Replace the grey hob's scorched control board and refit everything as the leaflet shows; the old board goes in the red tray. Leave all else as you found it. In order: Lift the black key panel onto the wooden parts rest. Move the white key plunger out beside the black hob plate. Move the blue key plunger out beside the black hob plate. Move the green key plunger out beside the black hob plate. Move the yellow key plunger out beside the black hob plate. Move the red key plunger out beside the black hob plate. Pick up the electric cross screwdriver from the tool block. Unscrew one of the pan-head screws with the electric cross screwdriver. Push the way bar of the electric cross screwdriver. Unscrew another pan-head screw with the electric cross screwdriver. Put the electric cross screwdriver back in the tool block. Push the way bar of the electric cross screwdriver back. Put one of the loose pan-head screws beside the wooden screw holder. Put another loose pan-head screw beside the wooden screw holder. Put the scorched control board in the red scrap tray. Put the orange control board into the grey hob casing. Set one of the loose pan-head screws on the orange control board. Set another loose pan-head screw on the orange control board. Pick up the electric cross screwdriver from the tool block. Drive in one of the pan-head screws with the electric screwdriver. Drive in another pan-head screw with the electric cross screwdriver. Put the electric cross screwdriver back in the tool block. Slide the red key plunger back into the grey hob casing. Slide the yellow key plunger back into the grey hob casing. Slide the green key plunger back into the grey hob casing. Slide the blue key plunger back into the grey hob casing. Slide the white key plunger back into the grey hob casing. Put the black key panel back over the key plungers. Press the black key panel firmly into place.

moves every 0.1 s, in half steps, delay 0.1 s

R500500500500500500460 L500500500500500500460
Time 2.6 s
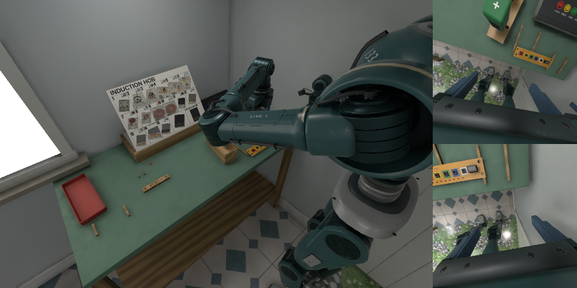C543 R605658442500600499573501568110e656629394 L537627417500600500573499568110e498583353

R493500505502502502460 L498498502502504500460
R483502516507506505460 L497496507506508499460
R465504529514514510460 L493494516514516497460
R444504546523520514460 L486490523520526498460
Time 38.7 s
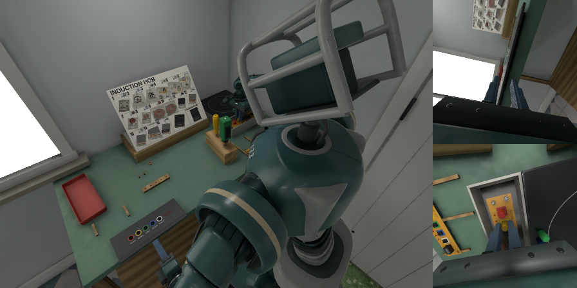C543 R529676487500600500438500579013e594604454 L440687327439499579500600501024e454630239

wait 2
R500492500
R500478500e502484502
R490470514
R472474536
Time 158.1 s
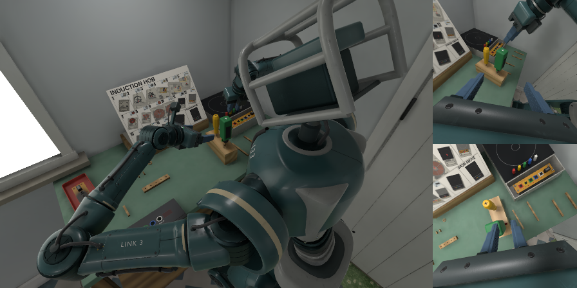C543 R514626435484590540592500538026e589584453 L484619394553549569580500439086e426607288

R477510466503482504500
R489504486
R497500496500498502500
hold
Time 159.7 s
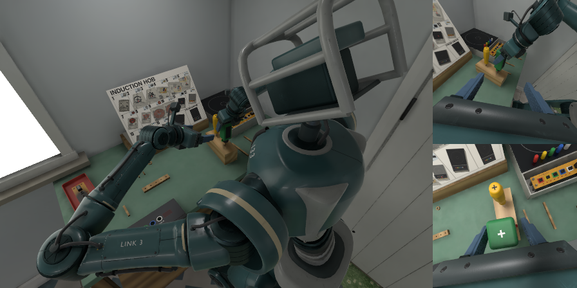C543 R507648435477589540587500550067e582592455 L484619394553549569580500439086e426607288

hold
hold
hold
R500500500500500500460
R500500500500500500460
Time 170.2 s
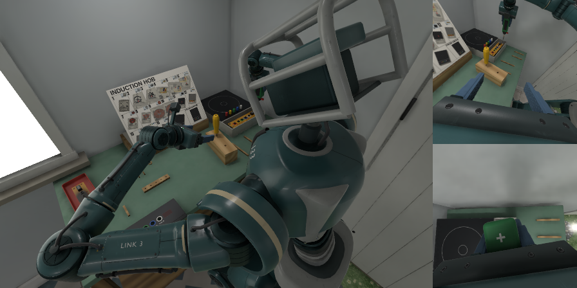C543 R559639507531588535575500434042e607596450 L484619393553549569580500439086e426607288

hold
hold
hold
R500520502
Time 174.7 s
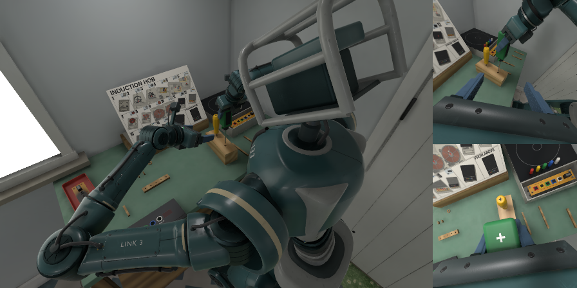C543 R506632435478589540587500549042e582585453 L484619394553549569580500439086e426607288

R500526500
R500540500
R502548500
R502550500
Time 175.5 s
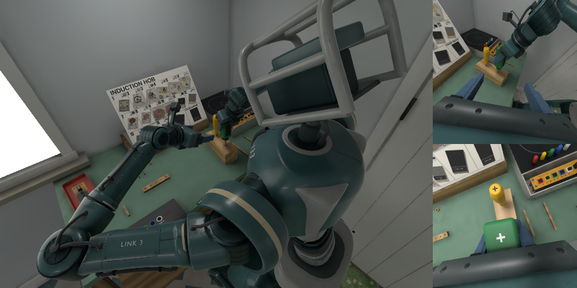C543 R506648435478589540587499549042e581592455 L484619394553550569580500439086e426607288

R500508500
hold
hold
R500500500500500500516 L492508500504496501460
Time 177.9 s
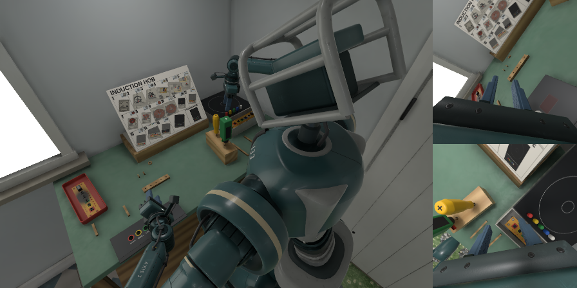C543 R511648478486599498485500599058e590597454 L435665360460526588549587497030e447623242

R506558572509440484500 L510504417504488540500
R503544557510452488500 L519500409503488538500
R502528540509466492500 L525498406501490536500
R500512520505480495500 L527508409492490530500
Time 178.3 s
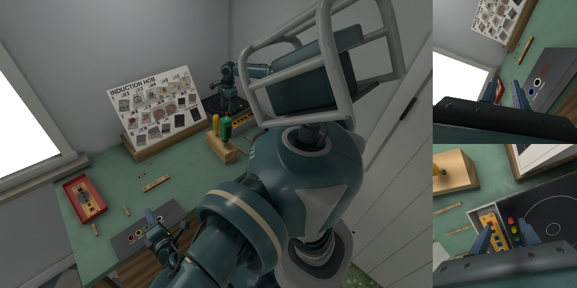C543 R512661493498600498445501583058e578601455 L437667341446511584522598502030e450615237

R499504506 L523522420483488519500
L514528448481492508500
L506530478484496499500
L501520496
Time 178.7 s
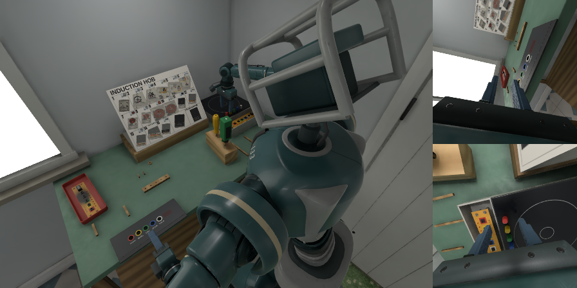C543 R512662496500600500438500578058e575602455 L442670325439510579507599493030e450610236

hold
hold
hold
R500500500500500500466 L500500500
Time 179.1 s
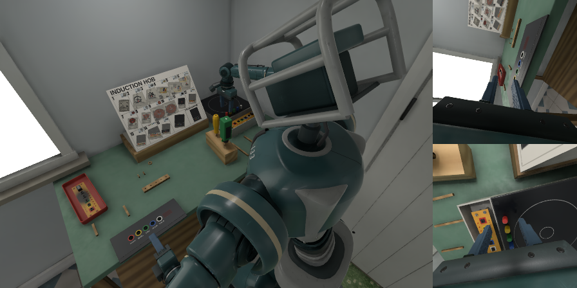C543 R512662496500600500438500578058e575602455 L442673324439513578509599490030e451611236

hold
hold
hold
hold
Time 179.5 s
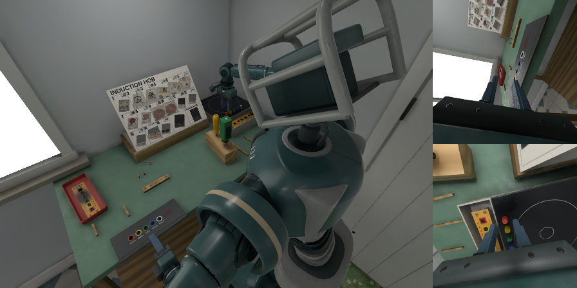C543 R512662496500600500438500578030e575602455 L442673324439513578509599490030e451611236

hold
R500506500
R502516502
R502526502
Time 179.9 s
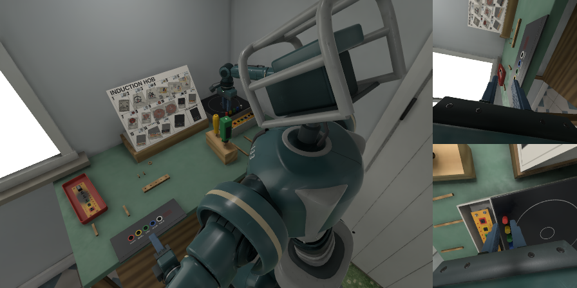C543 R512663496500600500438500578024e575602455 L442673324439513578509599490030e451611236

R502528502500502502500
R500528502
R500526502500500500500e498504498
R500518500
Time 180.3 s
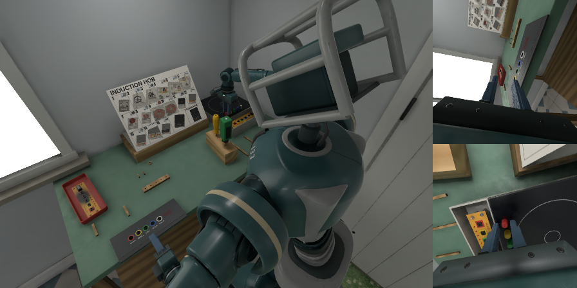C543 R512669497499600500438500579024e575605455 L442673324439513578509599490030e451611236

R500508498
hold
hold
hold
R500484500
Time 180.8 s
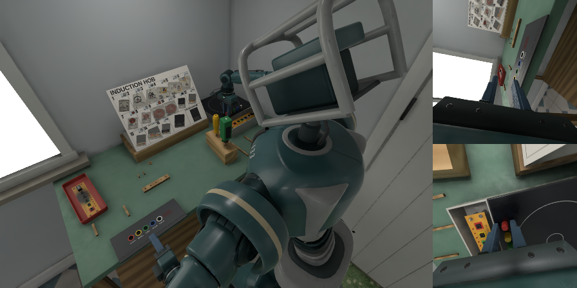C543 R512671496500600500438500579024e575605455 L442673324439513578509599490030e451611236

R500470500
R500466500
R500468500
R500480502
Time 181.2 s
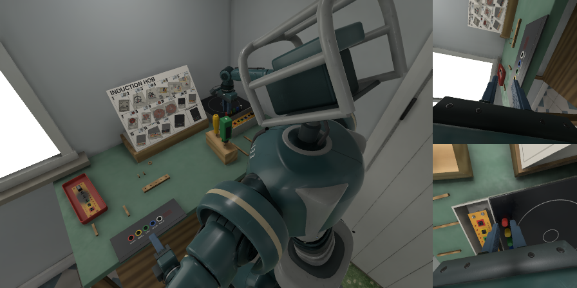C543 R512666496500600500438500579024e575603455 L442673324439513578509599490030e451611236

hold
R500500500
hold
R500502500
R500514500
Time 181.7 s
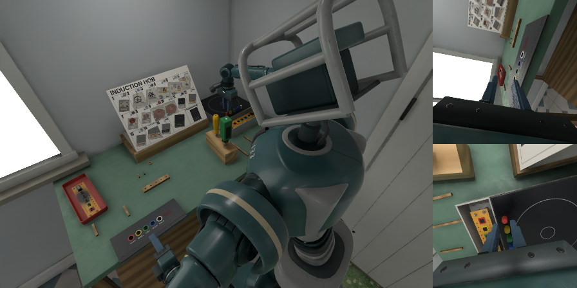C543 R512663497500600500438500579024e575602455 L442673324439513578509599490030e451611236

R500528500
R500534500
R500532500
R500520500
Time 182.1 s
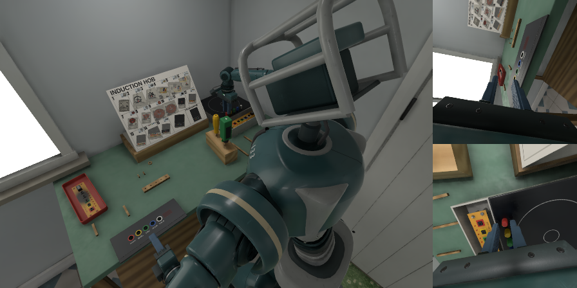C543 R513668497500600500438500579024e575604455 L442673324439513578509599490030e451611236

hold
hold
hold
R500486500
R500470500
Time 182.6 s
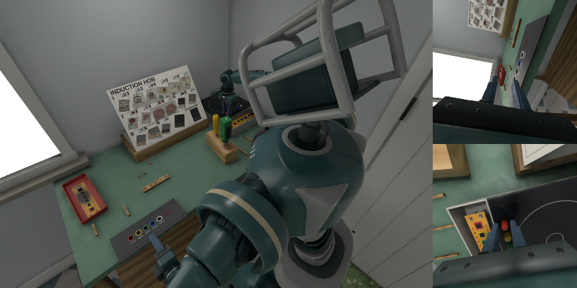C543 R512671497500600500438500579024e575605455 L442673324439513578509599490030e451611236

R500464498
R500468498
R500482500
hold
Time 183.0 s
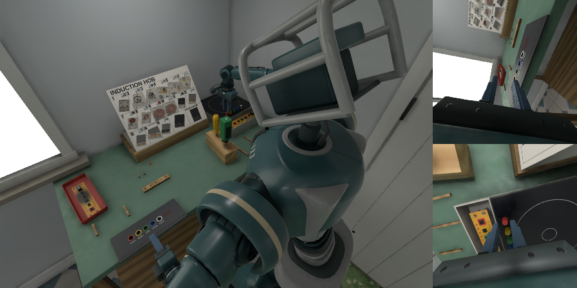C543 R512664496500600500438500579024e576603455 L442673324439513578509599490030e451611236

R500500500
Re500494500
R500500500
hold
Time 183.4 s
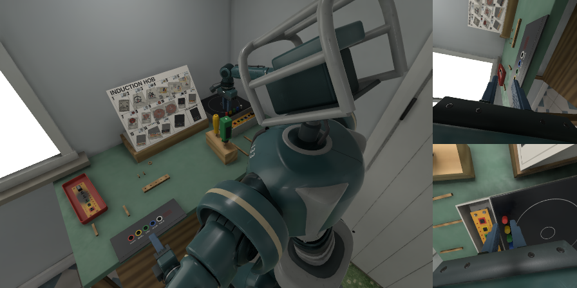C543 R512663496500600500438500579024e576602455 L442673324439513578509599490030e451610236

hold
hold
R500514500
R500530500
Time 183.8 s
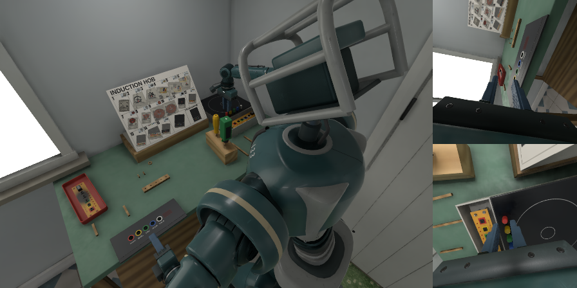C543 R512664496500600500438500579024e575602455 L442673324439513578509599490030e451611236

R500536502
R500530502
R500520500
hold
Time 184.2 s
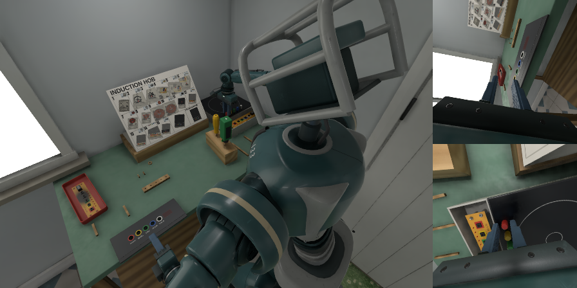C543 R513671497500600500438500579024e575605455 L442673324439513578509599490030e451610236

hold
hold
R500484500
R500470500
R500464500
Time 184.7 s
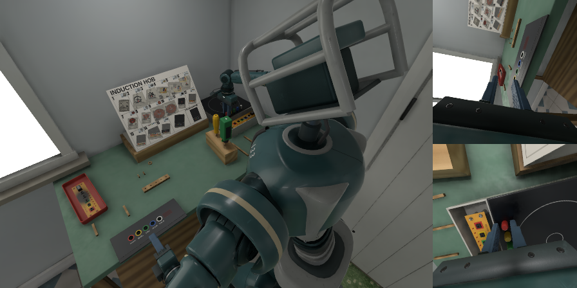C543 R512670497500600500438500579024e575605455 L442673324439513578509599490030e451610236

R502468500
R500480500
hold
hold
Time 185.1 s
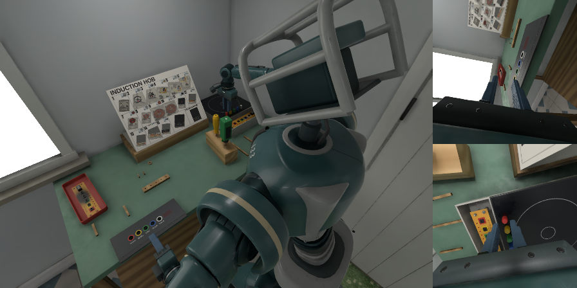C543 R513664497500600500438500579024e576602455 L442673324439513578509599490030e451610236

hold
R500516500
R500530500
R500536500e494506501
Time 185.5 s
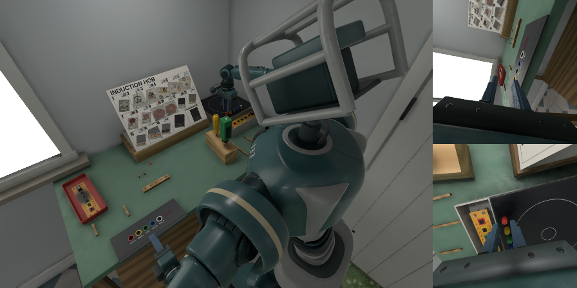C543 R512666497500600500438500579024e575603455 L442673324439513578509599490030e451610236

R500532500
R500518500
hold
hold
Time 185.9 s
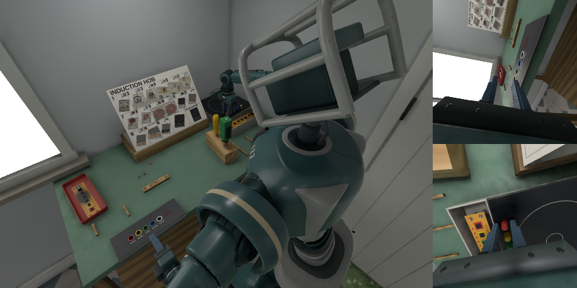C543 R512671497500600500438500579024e575605455 L442673324439513578509599490030e451611236

hold
R500500498500500500476
hold
hold
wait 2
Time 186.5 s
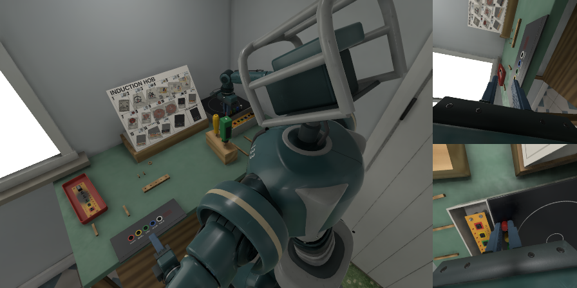C543 R512671496500600500438500579013e575605455 L442673324439513578509599490030e451611236

hold
hold
hold
R505496495
R513486485
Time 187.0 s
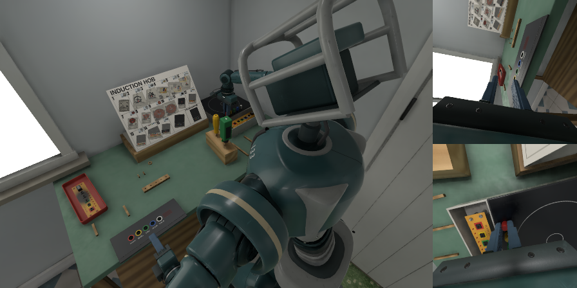C543 R512671496500600500438500579012e575605455 L442673324439513578509599490030e451611236

R528484466
R546490442
R549506440
R533524459
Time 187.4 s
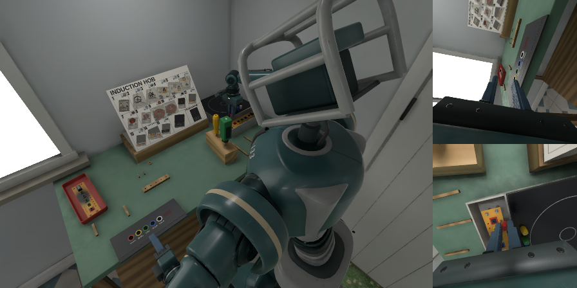C543 R520669487500600501438499579012e586603455 L442673324439513578509599490030e451611236

R515534481
R505532495
R502522498
R500510500
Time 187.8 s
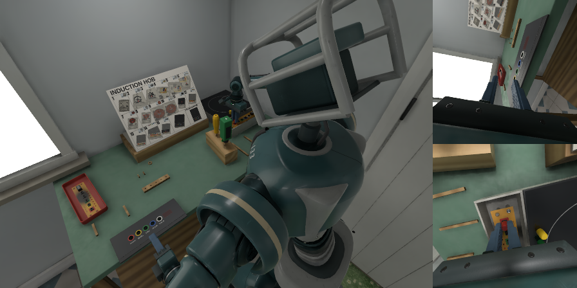C543 R523675483500600500438500579012e592605454 L442673324439513578509599490030e451611236

hold
hold
R500502500500500500512
hold
hold
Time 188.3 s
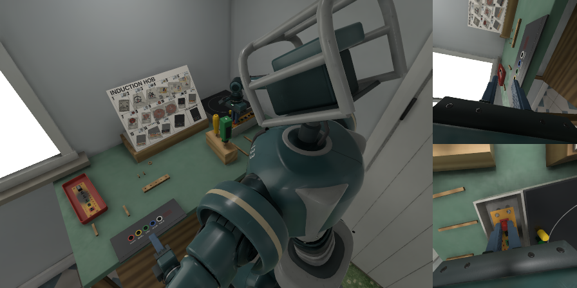C543 R523675483500600500438500579018e592605454 L442673324439513578509599490030e451611236

hold
R500488500
R500468500
R495458517
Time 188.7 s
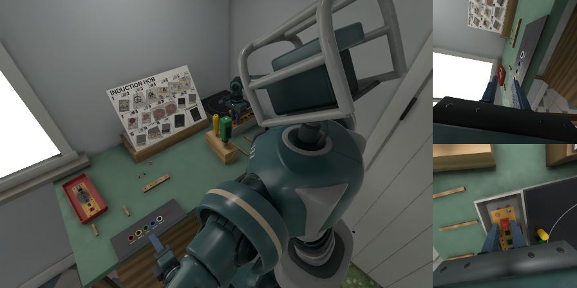C543 R523674483500600500438500579024e592605454 L442673324439513578509599490030e451611236

R487458547e469484506
R479472571e446486506
R476490578
R483512560
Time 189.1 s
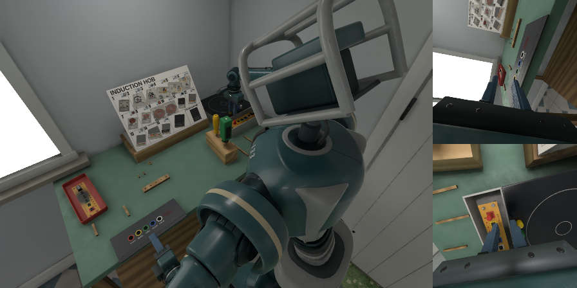C543 R520666494500600500438500579024e586602455 L442673324439513578509599490030e451610236

R492528530
R498528511
hold
R500504500
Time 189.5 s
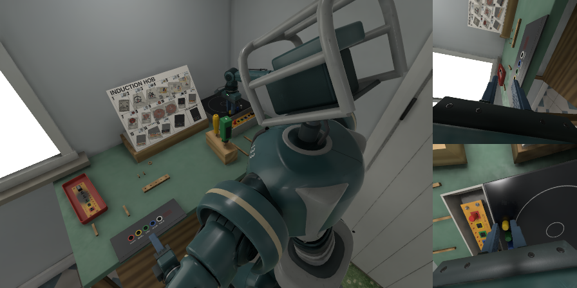C543 R518671501500600500438500579024e577605455 L442673324439513578509599490030e451611236

hold
hold
R500500500500502500476
hold
hold
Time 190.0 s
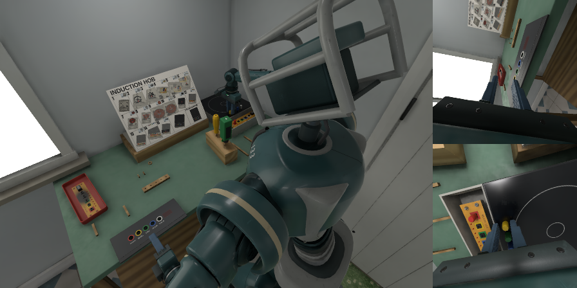C543 R518671501500600500439500579020e578605455 L442673324439513578509599490030e451611236

hold
hold
hold
R505494495
R513486483
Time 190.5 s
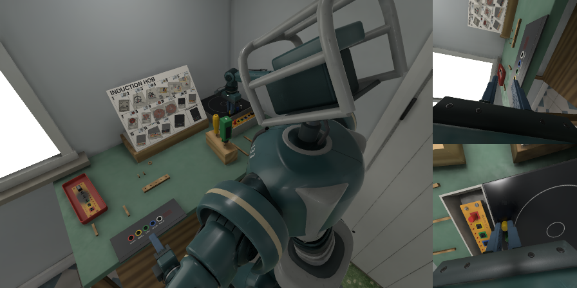C543 R518671500500600500439500579013e578605455 L442673324439513578509599490030e451611236

R528484464
R546492442
R548506442
R531524459
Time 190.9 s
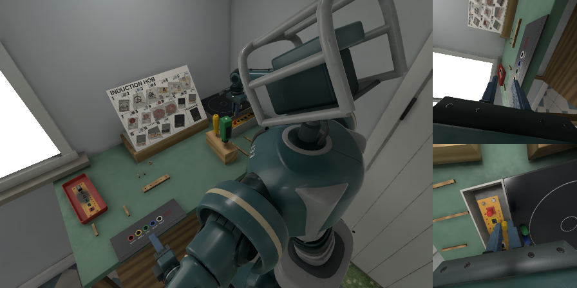C543 R526669491500600501439499579013e589603455 L442673324439513578509599490030e451611236

R513534481
R505534493
R502520500e498500500
R500510500
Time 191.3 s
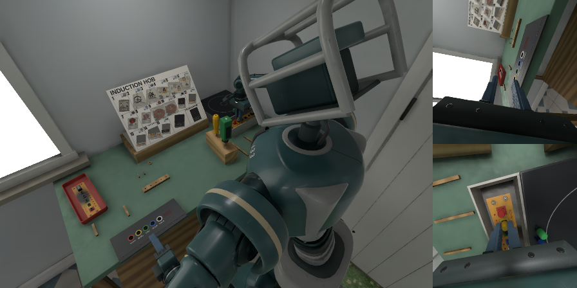C543 R529675487500600500439500579013e595605454 L442673324439513578509599490030e451611236

hold
hold
hold
R500502500500500498511
hold
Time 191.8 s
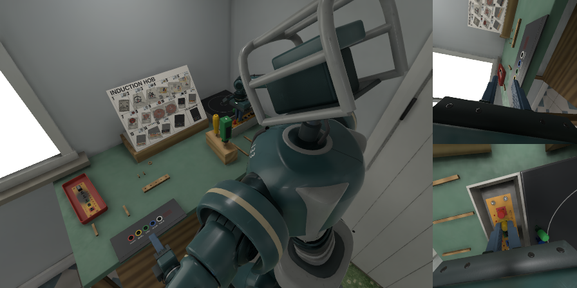C543 R528676487500600500439500579013e595605454 L442673324439513578509599490030e451611236

hold
hold
R500488500
R500468500
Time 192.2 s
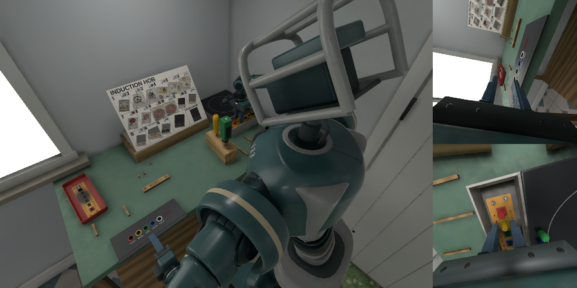C543 R529676487501600500439501579024e594605454 L442673324439513578509599490030e451611236

R495456517
R487458547
R481474569500498500500
R476492578
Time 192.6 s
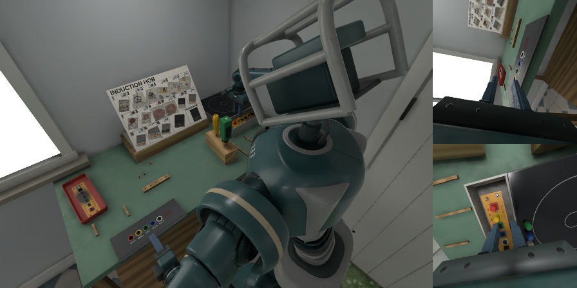C543 R527667494500600500439500579024e592603454 L442673324439513578509599490030e451610236

R481510561
R492528530
R498528511
R501514504
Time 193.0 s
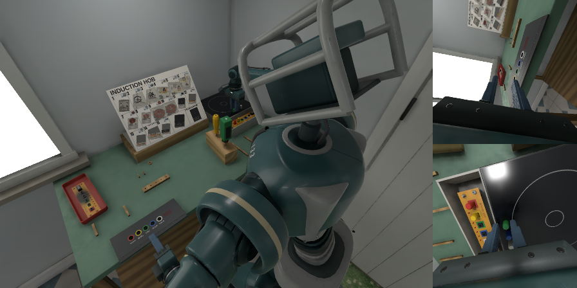C543 R524670505500600499438501578024e580605455 L442673324439513578509599490030e451610236

R500504500
hold
hold
R500500500500500500476
hold
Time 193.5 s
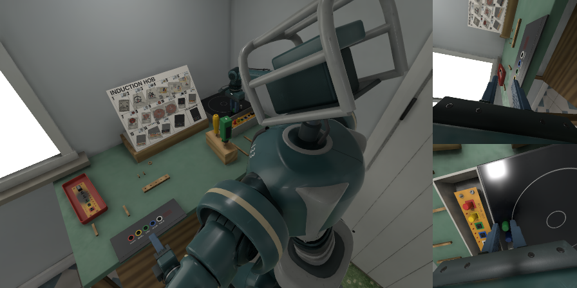C543 R524671505500600500438500579024e579606455 L442673324439513578509599490030e451610236

hold
hold
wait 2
R503494495
R511486484
